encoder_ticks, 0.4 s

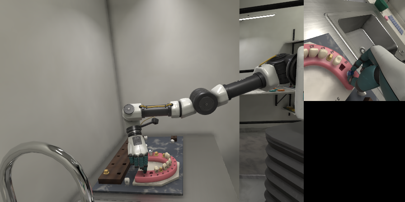R joints 67 12 25 42 -99 -99, 596 -250 72, 0 2 -100, -3 100 2, 3, tips 15 34 123, 16 58 124, 7 45 70, -10 42 62, -22 41 56. Torso joints 442. Base. Camera 663 427 486, -18 -96 -19, -98 20 -9
2809,2180,2331,2527,922,926,3,15,34,123,16,58,124,7,45,70,-10,42,62,-22,41,56,442,0,0,2048

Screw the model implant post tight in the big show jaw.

2807,2180,2335,2527,921,927,1,4,37,124,27,57,124,7,45,69,-10,42,61,-22,41,56,442,0,0,2048
